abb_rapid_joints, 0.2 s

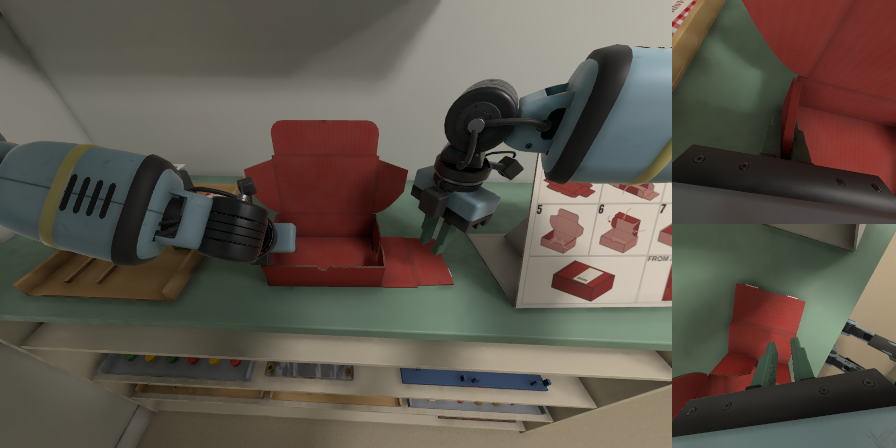R joints 148 33 -109 98 -68 84 -59, 519 -153 91, -1 1 -100, -87 -49 1, 20. L joints 147 33 -122 120 55 -66 102, 566 145 29, 65 2 -76, 4 -100 1, 9. Torso joints 330. Base. Camera 223 4 380, 76 4 -65, 5 -100 0
T_ROB_R: MoveAbsJ [148.2,32.6,-108.5,98.2,-68.3,83.5,-58.9], vmax, fine, tool0;
T_ROB_R: g_MoveTo 19.6;
T_ROB_L: MoveAbsJ [147.3,32.7,-122.0,120.4,55.4,-65.7,101.6], vmax, fine, tool0;
T_ROB_L: g_MoveTo 9.0;
Set_torso [330.3];
Set_base [0.0,0.0,0.0];

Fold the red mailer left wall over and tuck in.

T_ROB_R: MoveAbsJ [145.9,33.8,-107.6,97.5,-70.4,84.1,-74.6], vmax, fine, tool0;
T_ROB_R: g_MoveTo 0.0;
T_ROB_L: MoveAbsJ [145.3,37.3,-120.3,121.7,53.7,-66.6,97.7], vmax, fine, tool0;
T_ROB_L: g_MoveTo 0.0;
Set_torso [331.2];
